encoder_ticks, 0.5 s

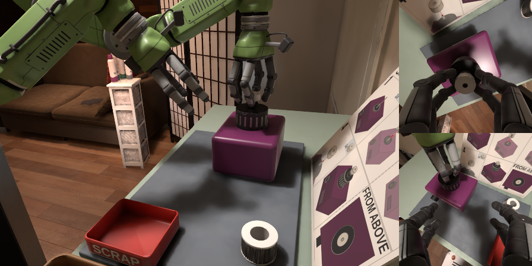R joints -40 -4 58 74 135 109 -113, 539 131 228, 57 26 -78, 41 -91 0, 100, tips 18 -58 146, 18 57 147, -18 57 147, -18 -57 147. L joints 5 46 14 58 108 161 160, 652 247 190, 0 0 -100, -55 -84 0, 34, tips 18 25 146, 18 -25 147, -18 -25 147, -18 25 147. Torso joints 759. Base. Camera 705 -377 382, -26 87 -42, 96 27 -4
1591,2001,2705,2892,3582,3292,767,100,18,-58,146,18,57,147,-18,57,147,-18,-57,147,2104,2567,2211,2705,3279,3883,3870,34,18,25,146,18,-25,147,-18,-25,147,-18,25,147,759,0,0,2048

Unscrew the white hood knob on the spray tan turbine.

1591,2001,2705,2892,3582,3292,767,100,18,-59,146,18,58,147,-18,58,147,-18,-58,147,2105,2520,2341,2593,3358,3798,3205,33,19,26,146,18,-24,147,-18,-24,147,-18,25,147,759,0,0,2048
